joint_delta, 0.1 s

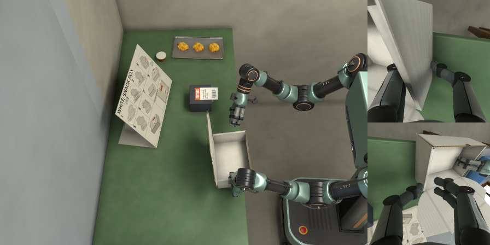R joints 28 8 101 45 -106 -84, 566 -143 915, 25 56 -79, -29 82 49, 20, tips 0 -19 145, 12 18 146, -12 18 146. L joints 24 -9 92 9 -106 -79, 558 119 806, 16 -30 -94, -7 95 -32, 5, tips 0 11 143, 12 -11 145, -12 -11 145. Torso joints 641. Base. Camera 627 824 2368, 9 -55 -83, -100 -8 -6

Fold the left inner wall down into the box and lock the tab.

R499500501500500500499t500500500i500500500m500500500 L499500501501500500495t500487494i500509496m500512495 B529463487
